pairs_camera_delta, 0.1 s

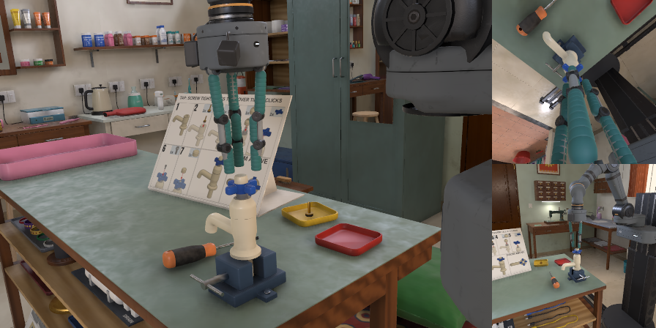R -7 -4 671, 7 97 23, 76 -20 62, 31. Base. Camera 365, -6 -97 -24

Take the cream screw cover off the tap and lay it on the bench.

position x=-2 y=+5 z=-1
